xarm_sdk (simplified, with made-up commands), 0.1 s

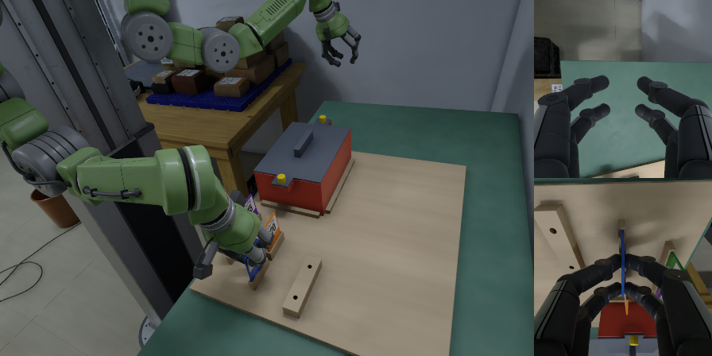R 429 -89 92, -3 34 -94, -99 -10 0, 0, tips 18 -6 146, 18 7 146, -18 6 146, -18 -7 146. L 326 617 187, 22 37 -90, 97 5 25, 30, tips 18 23 146, 18 -23 147, -18 -23 146, -18 23 147. Base. Camera 732 -378 565, -50 62 -60, 84 53 -16
right.set_servo_cartesian([428.6, -89.5, 91.8, -179.7, 20.2, -84.1])
right.set_gripper_position(0)
right.move_thumb(18.4, -6.2, 146.5)
right.move_index(18.4, 6.9, 146.5)
right.move_middle(-18.4, 5.9, 145.9)
right.move_ring(-18.4, -7.3, 146.0)
left.set_servo_cartesian([325.9, 617.2, 187.4, 164.4, -20.4, 98.3])
left.set_gripper_position(201)
left.move_thumb(18.5, 22.6, 146.5)
left.move_index(18.4, -23.3, 146.9)
left.move_middle(-18.4, -23.0, 146.4)
left.move_ring(-18.4, 23.1, 147.1)
base.move(0.0, 0.0, 0.0)

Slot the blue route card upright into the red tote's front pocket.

right.set_servo_cartesian([428.7, -90.5, 113.3, -179.7, 20.2, -84.1])
right.move_thumb(18.4, 9.8, 138.0)
right.move_index(18.4, -15.9, 133.3)
right.move_middle(-18.4, -14.9, 134.0)
right.move_ring(-18.4, 13.5, 134.1)
left.set_servo_cartesian([325.8, 617.2, 187.5, 164.4, -20.4, 98.4])
left.set_gripper_position(202)
left.move_thumb(18.5, 22.6, 146.4)
left.move_index(18.4, -23.8, 146.4)
left.move_middle(-18.4, -22.7, 146.4)
left.move_ring(-18.4, 23.2, 147.0)
base.move(0.2, -0.2, 0.0)
